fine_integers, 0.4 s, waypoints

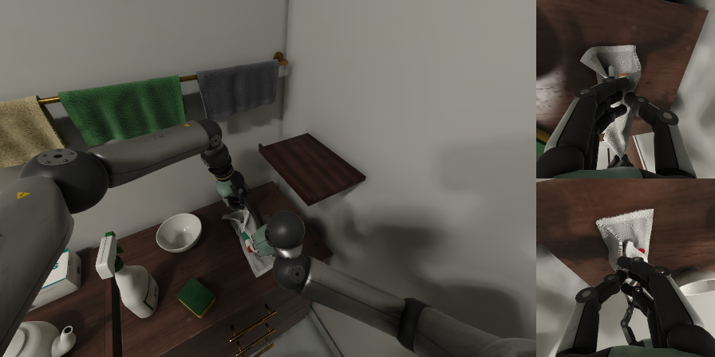R 497 -57 121, 45 12 -89, -31 95 -3, 1, tips 0 -7 146, 23 -2 145, 0 12 149, -23 -2 145. L 670 14 122, 9 -22 -97, 34 -91 23, 2, tips 0 7 143, 23 -4 145, 0 -12 147, -23 -4 144. Base. Head -8 42. Camera 138 -12 706, 73 -10 -67, -14 -99 0
49681,-5702,12073,-4234,26292,629,142,0,-747,14589,2303,-179,14485,0,1166,14863,-2303,-196,14475,67015,1430,12168,28625,5223,753,162,0,737,14346,2303,-414,14508,0,-1194,14727,-2303,-358,14443,0,0,0,-1395,7319

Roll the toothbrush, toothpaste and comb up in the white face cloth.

50663,-8345,12163,-3326,25771,589,0,0,414,14062,2303,-106,14488,0,-16,14454,-2303,-118,14483,67659,-1267,12332,27622,5034,1069,0,0,220,14093,2303,-525,14478,0,-483,14482,-2303,-372,14517,17,-27,-4,-1392,7316
